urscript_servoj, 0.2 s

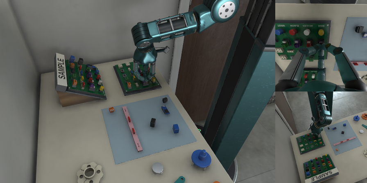R joints -13 -10 89 -37 -95 -67, 289 -20 817, 0 0 -100, 15 99 0, 0, tips 0 -7 153, 7 4 154, -7 4 153. Torso joints 839. Base. Camera 275 686 1370, 5 -74 -67, -100 -6 0
servoj([-0.2238, -0.1767, 1.5583, -0.6463, -1.6534, -1.1613])
rq_move(255)
set_thumb([0.000, -0.007, 0.153])
set_index([0.007, 0.004, 0.154])
set_middle([-0.007, 0.004, 0.153])
set_torso([0.839])
set_base([0.000, 0.000, 0.0000])

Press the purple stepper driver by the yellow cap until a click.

servoj([-0.2218, -0.1655, 1.5124, -0.6445, -1.6298, -1.1456])
set_thumb([0.000, 0.004, 0.147])
set_index([-0.007, -0.004, 0.146])
set_middle([0.005, -0.003, 0.146])
set_base([0.000, 0.000, -0.0004])
